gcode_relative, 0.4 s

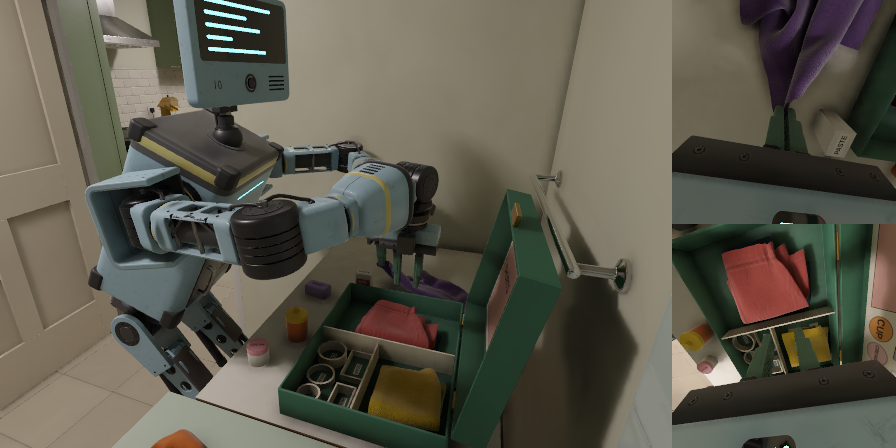R 563 -168 995, 0 1 -100, 98 -19 0, 28. L 494 150 875, 8 -1 -100, -22 -98 -1, 3. Base. Camera 549 -883 1389, -17 92 -36, 98 18 0

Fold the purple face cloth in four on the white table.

T1 G91 G1 X15.4 Y80.9 Z-9.3 A0.1 B0.2 C-0.8 S28.2
T2 G91 G1 X-22.6 Y1.2 Z3.3 A0.7 B3.8 C-0.6 S5.2
